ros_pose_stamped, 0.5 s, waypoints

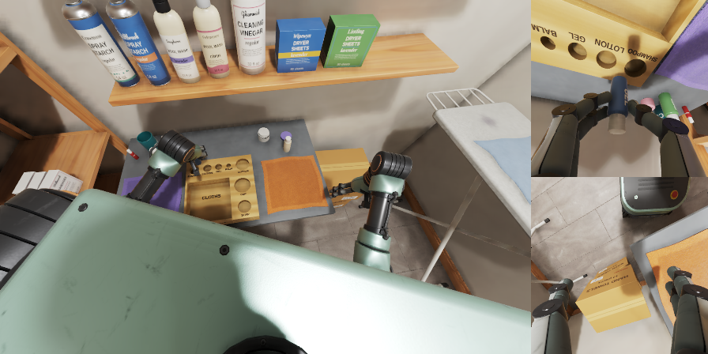R 432 -237 92, 0 0 -100, 0 100 0, 126, tips 0 -75 146, 12 74 147, -12 74 147. L 423 400 136, 39 32 -87, -63 77 0, 20, tips 0 18 145, 12 -18 146, -12 -19 146. Base. Camera 114 18 728, 44 12 -89, 26 -97 0
right_pose: {position: {x: 0.4320, y: -0.2367, z: 0.0920}, orientation: {x: 0.000, y: -1.000, z: 0.001, w: 0.001}}
right_gripper: {position: 0.1261}
right_thumb: {thumb_x: 0.0000, thumb_y: -0.0749, thumb_z: 0.1456}
right_index: {index_x: 0.0115, index_y: 0.0736, index_z: 0.1467}
right_middle: {middle_x: -0.0115, middle_y: 0.0736, middle_z: 0.1467}
left_pose: {position: {x: 0.4234, y: 0.3998, z: 0.1363}, orientation: {x: -0.323, y: 0.910, z: 0.089, w: 0.244}}
left_gripper: {position: 0.0200}
left_thumb: {thumb_x: 0.0000, thumb_y: 0.0183, thumb_z: 0.1451}
left_index: {index_x: 0.0115, index_y: -0.0183, index_z: 0.1464}
left_middle: {middle_x: -0.0115, middle_y: -0.0193, middle_z: 0.1465}
base: {forward: 0.0000, left: 0.0000, turn_left: 0.000}

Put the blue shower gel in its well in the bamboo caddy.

right_pose: {position: {x: 0.4320, y: -0.2370, z: 0.0919}, orientation: {x: 0.000, y: -1.000, z: 0.000, w: 0.000}}
left_pose: {position: {x: 0.4433, y: 0.3222, z: 0.1258}, orientation: {x: -0.201, y: 0.944, z: 0.057, w: 0.256}}
left_gripper: {position: 0.0061}
left_thumb: {thumb_x: 0.0000, thumb_y: 0.0087, thumb_z: 0.1421}
left_index: {index_x: 0.0115, index_y: -0.0105, index_z: 0.1441}
left_middle: {middle_x: -0.0115, middle_y: -0.0105, middle_z: 0.1435}
base: {forward: 0.0002, left: 0.0002, turn_left: 0.000}
